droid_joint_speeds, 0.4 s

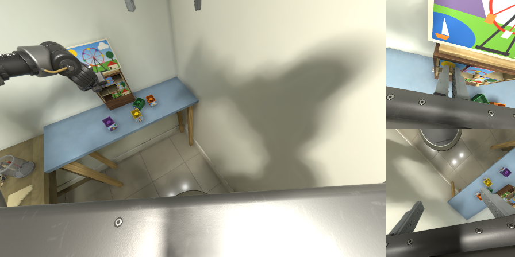R joints 163 -13 -137 75 -28 83 -163, 441 31 570, 0 0 -100, 0 100 0, 110. L joints 103 43 -121 84 -52 -31 -22, 710 463 194, 62 34 -71, 50 -87 2, 8. Torso joints 702. Base. Camera 120 -4 637, 55 -3 -84, -6 -100 0

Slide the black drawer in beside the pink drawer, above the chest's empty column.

[0.00, 0.00, 0.00, 0.00, 0.00, 0.00, 0.00, 0.00, 0.00, 0.00, 0.00, 0.00, 0.00, 0.00, 0.00, 0.79, 0.000, 0.000, 0.000, 0.000]
